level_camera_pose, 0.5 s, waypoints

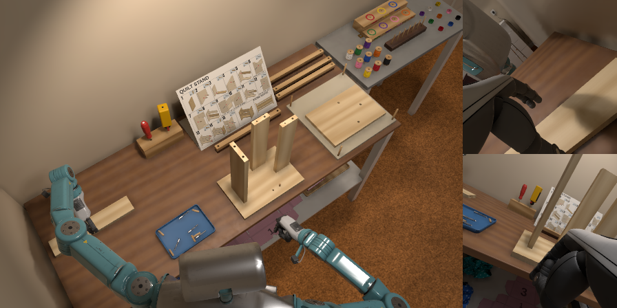R 138 1498 551, -41 90 14, -40 -32 86, 0, tips 21 44 80, 17 47 124, 6 43 75. L -584 1514 600, 0 100 0, -57 0 82, 84, tips 15 2 125, 21 -96 126, 4 -97 125. Base. Camera 2397, -2 86 51, 100 2 0
R535874388459590514460468586000t500500500i500500500m500500500 L354878400500600500443500582084t500500500i500500500m500500500 B500500500

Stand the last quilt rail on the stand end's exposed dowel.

R535875388t501500501i500501501 L354890400499600500443500582084t499500499i500501500
